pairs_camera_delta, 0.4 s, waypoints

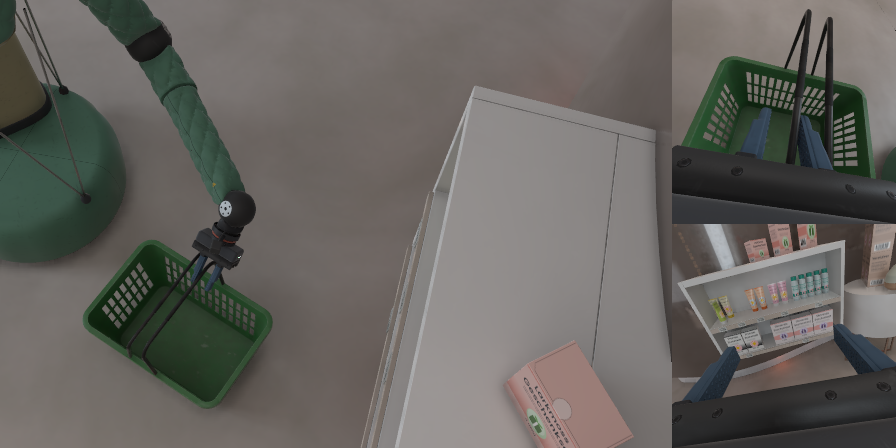R -677 57 1131, 92 39 1, -35 84 -42, 110. L -326 140 1885, -45 84 30, -85 -51 17, 31. Camera 2193, 6 -41 -91

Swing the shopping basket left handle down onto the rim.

R: position x=+0 y=+0 z=+0 rotation rx=-0.1 ry=-0.1 rz=+0.0 | L: position x=-2 y=+5 z=-9 rotation rx=-0.2 ry=-0.2 rz=+0.0
